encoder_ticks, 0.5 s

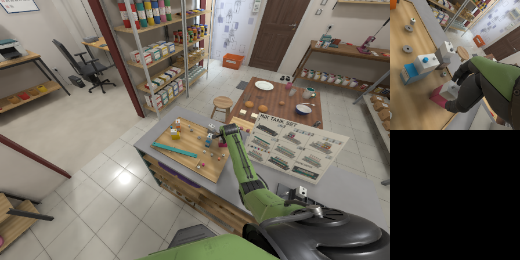R joints 21 14 80 -66 8, 598 -308 87, -3 -15 -99, 98 -20 0, 47, tips 15 16 124, 24 77 125, 6 78 125, -10 40 67. Torso joints 866. Base. Camera 127 -17 759, 65 -14 -75, -21 -98 0
2287,2211,2962,1296,2137,47,15,16,124,24,77,125,6,78,125,-10,40,67,866,0,0,2048

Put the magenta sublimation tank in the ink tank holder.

2287,2210,2961,1297,2137,21,16,34,122,23,65,124,6,65,123,-10,40,64,866,0,0,2048
